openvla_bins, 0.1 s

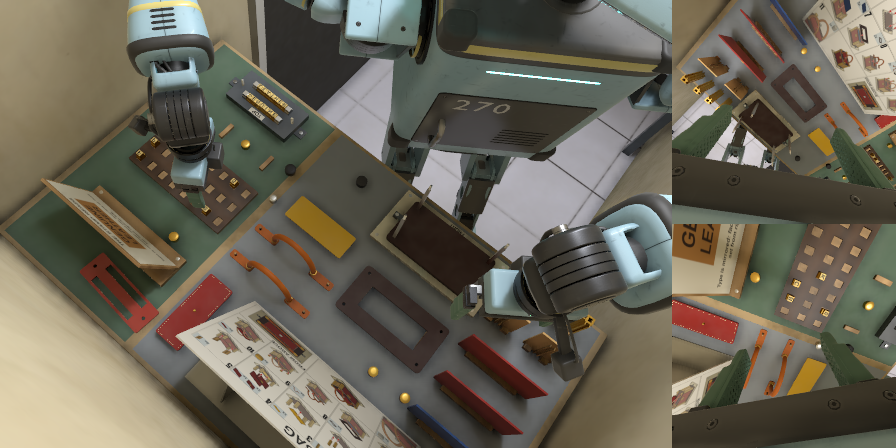R -234 -78 987, -8 37 93, 8 -92 37, 78. L 219 119 745, -9 36 93, -99 -9 -6, 110. Base. Camera 1115, 9 -36 -93

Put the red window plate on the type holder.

128 128 128 128 128 128 180 128 128 128 128 128 128 255 128 124 134
